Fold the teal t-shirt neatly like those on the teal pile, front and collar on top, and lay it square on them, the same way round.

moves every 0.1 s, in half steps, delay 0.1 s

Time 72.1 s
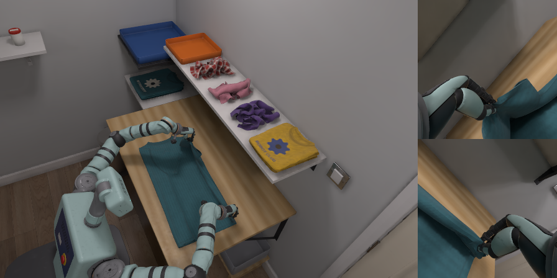C546 R550813433524596511587474541000t512530605i518542605m502541607e504770345 L496792536524596511412526460000t511471604i518461604m503462605e397786524

R466496487505500491500 L432508466503490490500
R470502486505500493500 L436518467505490493500
R476508486503500492500 L442528469505492493500
R480510487503500492500 L447532472503492494500
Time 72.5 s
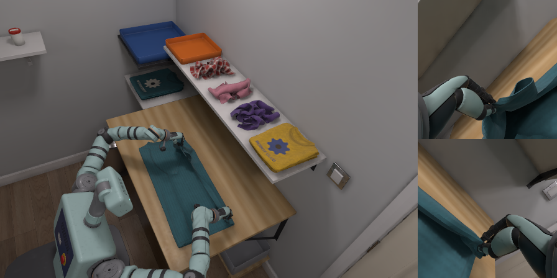C546 R543813430531594515585466540000t512530605i518542605m502541607e503770340 L482796529530594517418535455000t511471604i518461604m503462605e382785527

R481510489503500494500 L453534475501492494500
R481512491503500494500 L457536478503492496500
R483512493503500494500e497486506 L462538480503494496500
R487512494503500496500e492462513 L470538484503494496500
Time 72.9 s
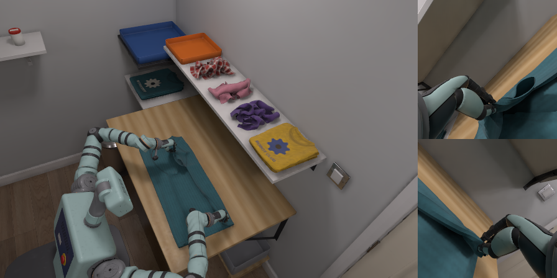C546 R539817429536592517583461539000t512530605i518542605m502541607e503771338 L473804524533592521422540451000t511470604i518461604m503462605e370783527

R486512496e485448520 L473538488500492498500
R491512495500500498500e482440530 L479538491500492498500
R493512495e476434541 L485536492502494500500
R493510495500500498500e472436551 L489536492500494500500
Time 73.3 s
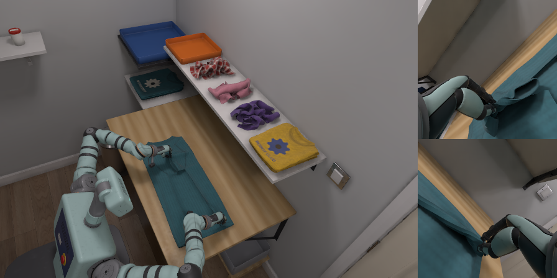C546 R537820428538591518582458539000t512530605i518542605m502541607e500760341 L468813522534591524426542448000t511470604i518461604m503462605e365783527

R494510497e467436560 L493534495500494500500
R499508496e462438565 L497528495500496500500
Re476464543 L498516498500498500500
R501496496
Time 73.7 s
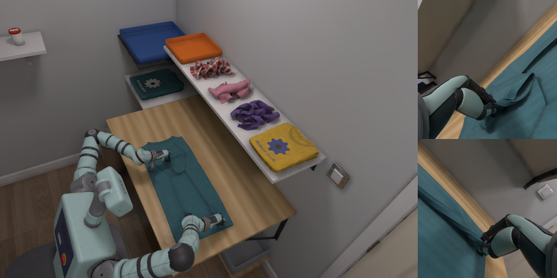C546 R537823428538590519581457539000t512530605i518541605m502541607e493745353 L467821522534591525428542445000t511470604i518461604m503462605e365787527

hold
hold
hold
hold
R498496498495500509500t504529486i497483491m502489493e505506497 L498496500495500507500t505472487i497517491m501509495
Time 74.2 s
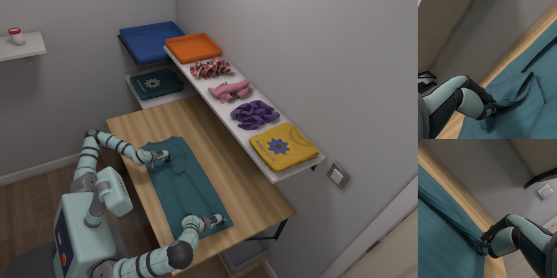C546 R537823427538591518582458539000t512530605i518541605m502541607e491743354 L467821522533591526428542445000t511470604i518461604m503462605e366787527

R500496498491500519500t502516493i499495497m501500497e506508489 L500494500488498516500t503485494i499504497m500498498
R500494498491500521500t500495500i499512501m500515500e508510489 L500494498485500520500t502504499i500484502m500483500
R500494498489500521500t500485500i500518501m500521499e507510493 L500494498485500520500t501514500i501477501m500480500
R500492498489500523500t500483500i499517500m501519499e507510495 L500494500485500518500t502517501i499477500m500482500
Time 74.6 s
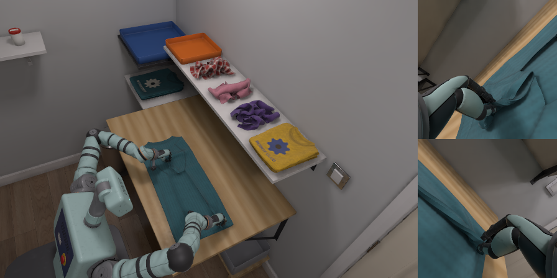C546 R537823427528595513586469541002t513531604i518544605m503545606e492744352 L466821522524595519424530442000t511469604i518458605m503456605e368786528

R500494498491500523500i500514499e510516497 L500496500485500518500t500513501i499486499m500487500
R500494500491500521500t500495500i500507500m500504500e512518502 L502494500485500518500t500505500i499495500m500494500
R500496498489500521500t500499500i500503500e512518504 L502494498485500520500
R500496498489500523500e513522506 L500494498485500520500
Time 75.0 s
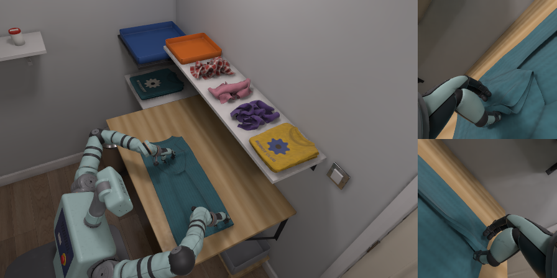C546 R536822427509599504590490543036t513515604i518563605m504564605e494747350 L466821522508600506421510439036t513485604i517436605m503437605e374786528

R498496498491500521500t500501500e516524504 L498494498487500518500
R489496494494500515500 L491496493490500513500
R481496489497500508500e507512493 L482496485495500505500
R476498486497500504500e507514491 L477498480497500504500
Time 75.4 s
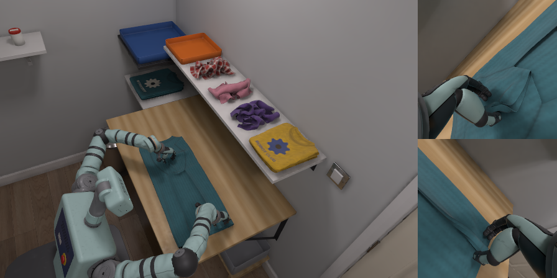C546 R535822427496600498590504543036t513515604i518563605m503563605e495749350 L466821521496600498421496439036t513485604i517437606m503437605e376786528

R478498487497500504500e505510493 L478498483497500504500
R478498487497500506500 L478498483497500504500
R478498487497500506500 L479498481497500506500
R475498488499500506500 L479498481495500505500
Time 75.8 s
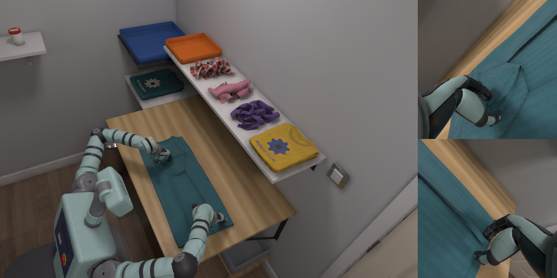C546 R530822424493600496590508543035t513515604i518563605m503563605e496750347 L461821517494600496421492439036t513485604i517437606m503437605e373784528

R477498489499500504500 L479498481495500503500
R478498487497500504500 L478498483497500504500
R476498486497500506500 L478498483497500504500
R475498488497500506500 L479498481495500505500
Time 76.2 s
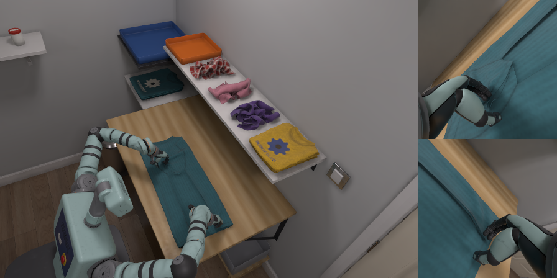C546 R525822421489599495590512543035t513515604i518563605m503563605e495749344 L455821513490599493421488440036t513485604i517437606m503437605e370782527

R477498489497500506500 L479496481
R478500487497500506500 L478496483497500504500
R480500487 L480498483497500506500
R487498492500500502500 L488498488
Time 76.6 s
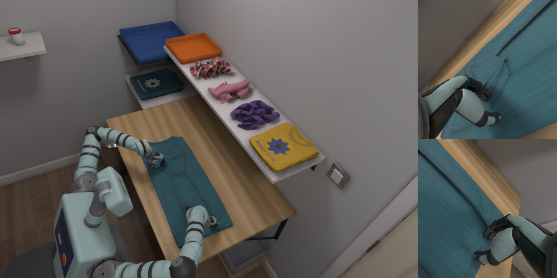C546 R520823419485599493589516542035t513515604i518563605m503563605e494749342 L451821509488599491421485440036t513485604i517437606m503437605e368780527

R494496497500500502500
hold
hold
hold
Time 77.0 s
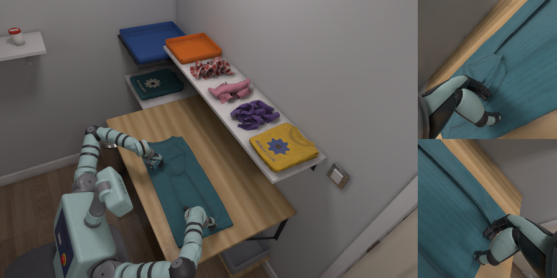C546 R519823419484598493589517542035t513515604i518563605m503563605e494749342 L450822508486598490422483440036t513485604i517437606m503437605e368780527

hold
L498496498
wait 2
R498492498500502498500 L496482501500498498500
R496484497503506494500 L493468505503496496500
R495478495503506492500e501502496 L493462509505494495500
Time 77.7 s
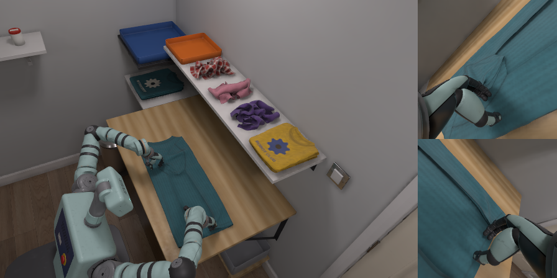C546 R519822419485599493590516541035t513515604i518563605m503563605e494748342 L449819509487599490422483439036t513485604i517437606m503437605e367779527

R493476495503508492500e503506494 L494462513505494493500
R495476495503508492500e501502496 L498472516505494495500
R495472495503508492500e498498498 L499482522505496495500
R495472495503510492500e498498498 L504488531505498495500
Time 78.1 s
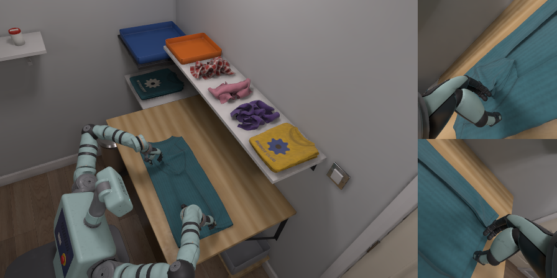C546 R518817418491600496593510536035t513515604i518563605m503563605e493748340 L449813512492599493424489436036t513485604i517437606m503437605e365776526

R492472497503510492500 L510492540505498495500
R492474497503508492500e500500500 L519496547505500495500
R494476497503508492500e502502500 L525496552507500495500
R495480495501506494500e500500502 L525496550507500495500
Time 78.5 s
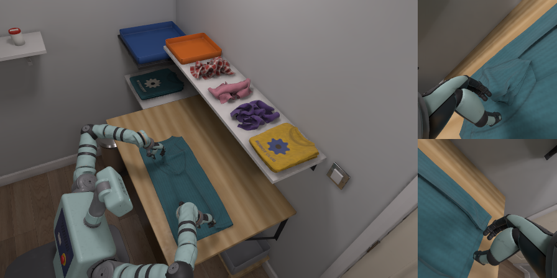C546 R517812418497600499595503530035t513515604i518563605m503563605e492747338 L452812522496600496424494435036t513485604i517437606m503437605e363777526

R497482495501504494500 L522496542505500495500
R498488498501504496500 L518498531505500495500
L515500520505500495500
L511512510
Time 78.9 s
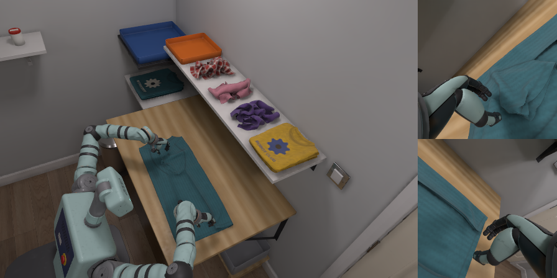C546 R516809418500600500596500526035t513515604i518563605m503563605e492746338 L458813532499600500424499435036t513485604i517437606m503437605e367780527

L507526505
L504532503
L502532500
L500526498
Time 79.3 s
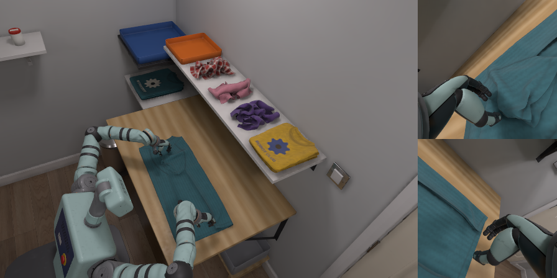C546 R516809418500600500596500526035t513515604i518563605m503563605e492746338 L459819533500600500424500435036t513485604i517437606m503437605e367782527

L498518500
R498496498 L498510502
L496506501
L491502505
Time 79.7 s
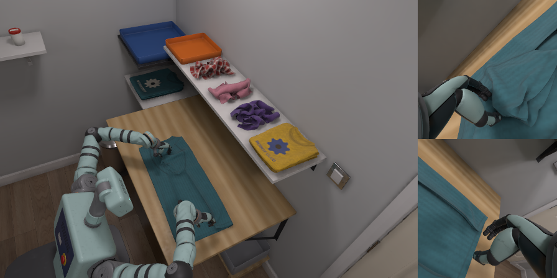C546 R516809418500600500596500526035t513515604i518563605m503563605e492746338 L459823533500600500424500435036t513485604i517437606m503437605e367783527

L489498508
L488496510
L488496510
L486496510
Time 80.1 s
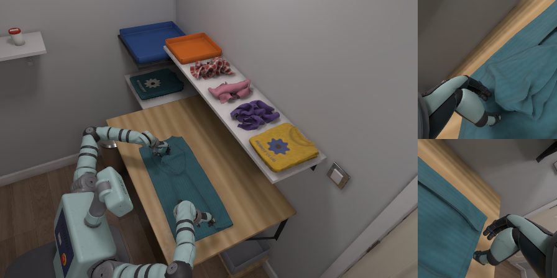C546 R516809418500600500596500526035t513515604i518563605m503563605e492746338 L457824536500600500424500435036t513485604i517437606m503437605e364782527

L487498508
L487498508
L486496510
L486496510
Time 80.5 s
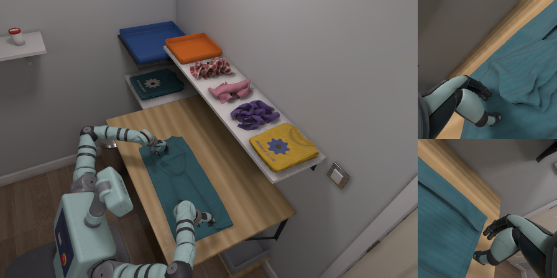C546 R516809418500600500596500526035t513515604i518563605m503563605e492746338 L455824538500600500424500435036t513485604i517437606m503437605e362780526

L489498508
L493496505
L496496499
hold
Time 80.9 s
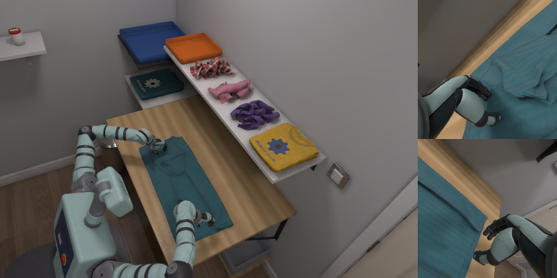C546 R516809418500600500596500526035t513515604i518563605m503563605e492746338 L453824540500600500424500435036t513485604i517437606m503437605e359779525

hold
L498482498500498500500
L499468496500496500500
L499462494500494500500
L497462492500492500500
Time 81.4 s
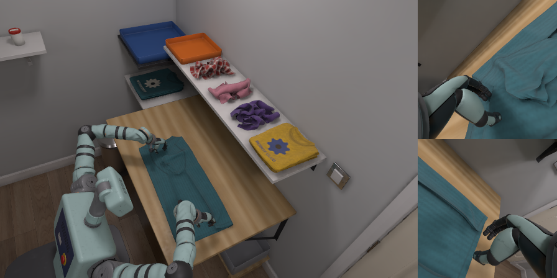C546 R516809418500600500596500526035t513515604i518563605m503563605e492746338 L453821540500600500425500434036t513485604i517437606m503437605e360778525

L498468488502492500500
L498478484502492500500
L499486476500490500500
L501492464500488500500
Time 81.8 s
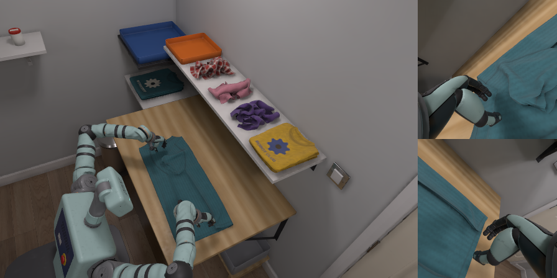C546 R516809418500600500596500526035t513515604i518563605m503563605e492746338 L452815537500600500430500428036t513485604i517437606m503437605e361778525

L503496450500488500500
L506496442500488500500
L507496440500486500500
L506496442500486500500
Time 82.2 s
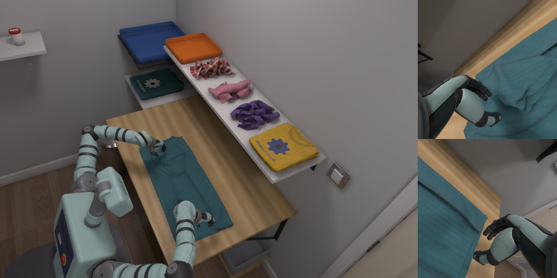C546 R516809418500600500596500526035t513515604i518563605m503563605e492746338 L453814527500600500436500423036t513485604i517437606m503437605e365779526

L505496454500488500500
L503498468500490500500
L501504480500492500500
L500514488498494500500
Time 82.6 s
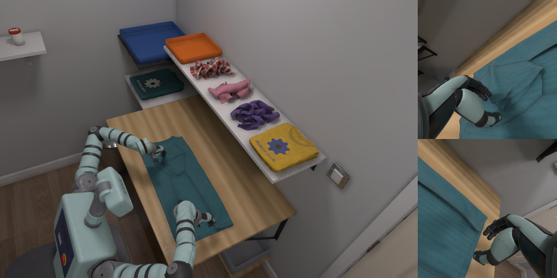C546 R516809418500600500596500526035t513515604i518563605m503563605e492746338 L454814518500600501444501417036t513485604i517437606m503437605e372780527

L499524494498496500500
L499532496500496502500
L498534498
L498530498500498500500
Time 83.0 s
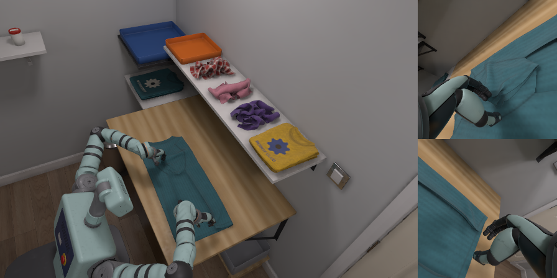C546 R516809418500600500596500526035t513515604i518563605m503563605e492746338 L455821516500600500448500415036t513485604i517437606m503437605e374783528

L498516498
hold
hold
hold
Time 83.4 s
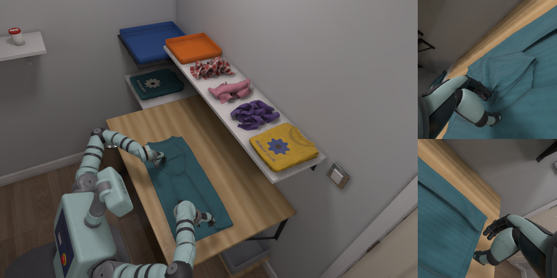C546 R516809418500600500596500526035t513515604i518563605m503563605e492746338 L455824516500600500448500414036t513485604i517437606m503437605e374784528

L500496500t500495500i500506500m500505500
L502496502
L502496502i500506500m500505500
L500498502t500496500i500506500m500505500
L500498502i500506500m500505500
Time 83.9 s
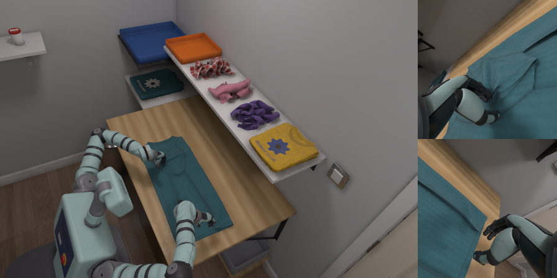C546 R516809418500600500596500526035t513515604i518563605m503563605e492746338 L455824517500600500448500414026t513481604i517442606m503442605e374784528

L499496504t500497500i500507499m500505500
L502496502t500496500i500507499m500505500
L502498502t500496500i500506500m500505500
L502498502t500496500i500505500m500505500
